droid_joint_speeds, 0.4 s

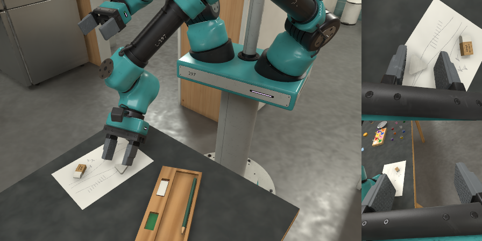R joints -7 11 145 25 -54 156, 491 -301 247, 94 -13 -32, -17 -98 -11, 94. L joints -27 62 85 83 -40 112, 705 -69 40, 73 13 -68, 17 -99 0, 45. Camera 1061 321 549, -68 -40 -61, -51 86 0

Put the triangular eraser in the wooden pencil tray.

[0.00, 0.00, 0.00, 0.00, 0.00, 0.00, 0.00, 0.02, 0.06, -0.02, -0.06, 0.00, 0.06, 0.52]
